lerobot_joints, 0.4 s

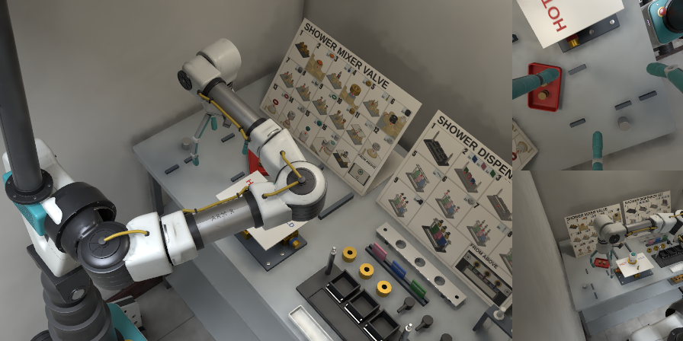R joints 104 27 -83 118 102 -97 -31, 489 1 133, 0 -1 -100, -55 84 -1, 127, tips 0 -65 200, 69 40 200, -56 32 200. Torso joints 287. Camera -201 -833 1417, 43 44 -79, 75 -66 4
{"j1.pos": 103.6, "j2.pos": 27.1, "j3.pos": -83.0, "j4.pos": 117.9, "j5.pos": 101.8, "j6.pos": -96.6, "j7.pos": -31.3, "grip.pos": 73, "thumb_x.pos": 0.0, "thumb_y.pos": -65.3, "thumb_z.pos": 199.6, "index_x.pos": 69.0, "index_y.pos": 40.0, "index_z.pos": 199.8, "middle_x.pos": -56.0, "middle_y.pos": 32.2, "middle_z.pos": 199.7, "t1.pos": 287.2}

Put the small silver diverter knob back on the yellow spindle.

{"j1.pos": 100.0, "j2.pos": 11.8, "j3.pos": -86.6, "j4.pos": 109.0, "j5.pos": 95.8, "j6.pos": -92.6, "j7.pos": -28.9, "grip.pos": 53, "thumb_x.pos": 0.0, "thumb_y.pos": -46.1, "thumb_z.pos": 199.7, "index_x.pos": 52.7, "index_y.pos": 30.1, "index_z.pos": 199.7, "middle_x.pos": -39.9, "middle_y.pos": 23.1, "middle_z.pos": 199.7, "t1.pos": 287.6}
